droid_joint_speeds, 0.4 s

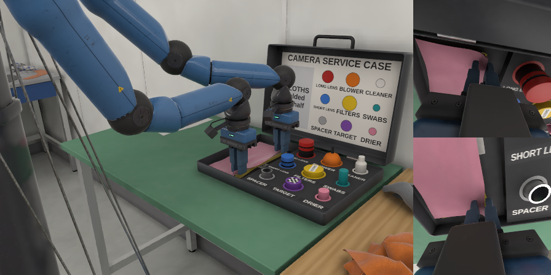R joints -35 22 70 0 -92 -1, 480 69 31, 0 0 -100, 59 -81 0, 14. L joints -3 37 45 0 -82 39, 639 186 30, 0 0 -100, 59 -81 0, 14. Torso joints 736. Base. Camera 314 -875 498, 8 93 -36, 99 -11 -6

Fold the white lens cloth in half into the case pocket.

[0.06, 0.00, 0.03, 0.00, -0.03, -0.06, 0.85, -0.04, 0.10, -0.16, 0.00, 0.06, 0.06, 0.85, 0.000, 0.000, 0.000, 0.000]
